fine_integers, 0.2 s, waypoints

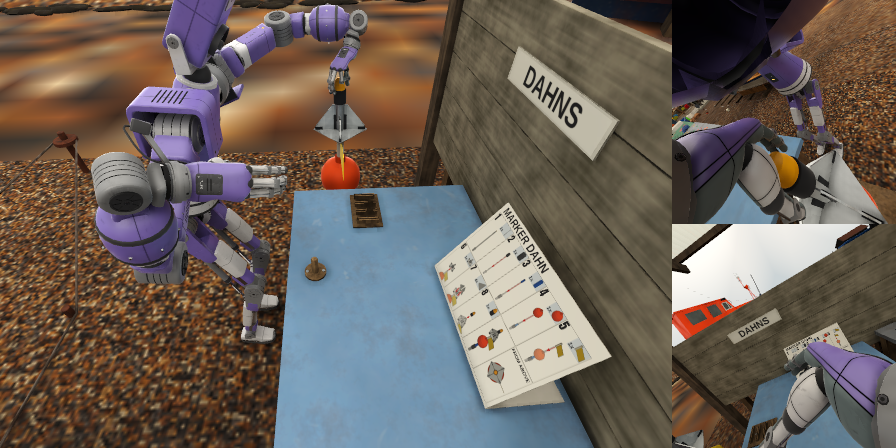R 263 -402 1290, 27 84 -47, 95 -31 0, 96, tips 15 -12 123, 21 106 124, 4 106 125, -13 107 122. L 460 357 1130, 5 0 -100, 67 74 3, 74, tips 15 -3 125, 24 -91 126, 6 -91 125, -10 -40 66. Base. Camera 408 -927 1658, 1 71 -71, 100 -3 -2
26251,-40231,129037,-18375,-13360,-11005,9600,1497,-1210,12304,2110,10569,12422,396,10635,12531,-1253,10673,12161,46036,35733,113023,11077,28875,240,7387,1540,-252,12456,2389,-9135,12591,612,-9143,12534,-1034,-4027,6584,0,0,0

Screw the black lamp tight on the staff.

26245,-40179,129042,-18384,-13393,-11030,9600,1492,-1200,12307,2112,10562,12425,393,10631,12533,-1256,10666,12164,45489,35247,118899,10109,27353,1061,7921,1534,32,12452,2389,-9388,12587,613,-9466,12540,-1005,-4042,6542,-1,40,1
